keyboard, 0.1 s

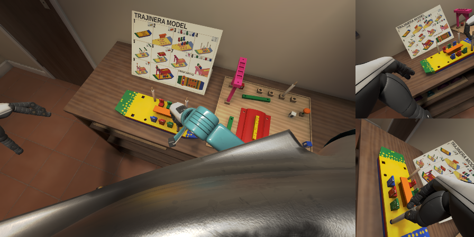R -1 555 268, -2 100 4, -42 -4 91, 4, tips 16 37 124, 21 56 125, 4 56 126. L -415 417 173, 29 96 -8, -27 0 -96, 96, tips 15 12 123, 21 -106 124, 4 -106 125. Base. Head -17 63. Camera 680, 0 89 45, 100 0 0

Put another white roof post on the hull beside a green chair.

R> x4
